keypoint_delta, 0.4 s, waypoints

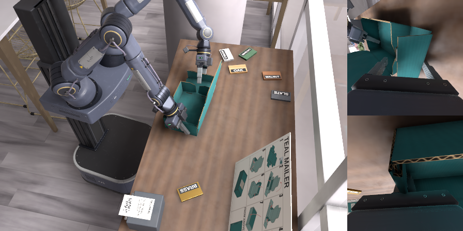R 9 1089 764, 49 85 -19, 36 0 93, 9. L 84 1053 1027, -10 70 -71, 24 71 67, 95. Base. Camera 1112, -4 79 61, 100 5 0

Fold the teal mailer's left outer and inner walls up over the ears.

R498513499507496506501496490 L487469475515497495515496496 B500500500
